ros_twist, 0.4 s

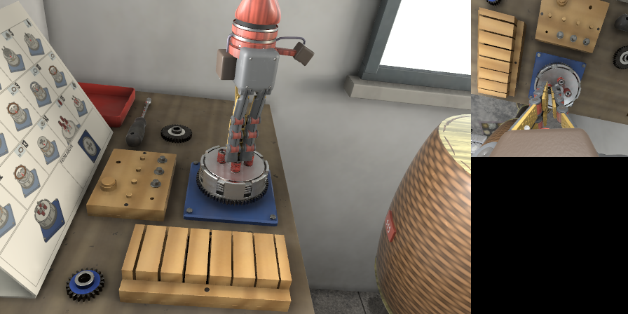R 497 35 935, 0 0 -100, 47 -88 0, 6. Base. Camera 432 551 1256, 11 -83 -55, -97 -20 12

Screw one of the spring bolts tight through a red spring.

twist: {linear: {x: -0.003, y: 0.001, z: 0.000}, angular: {x: 0.00, y: 0.00, z: -2.19}}
gripper: {position: 0.000}
cmd_vel: {linear: {x: 0.000, y: 0.000}, angular: {z: 0.000}}
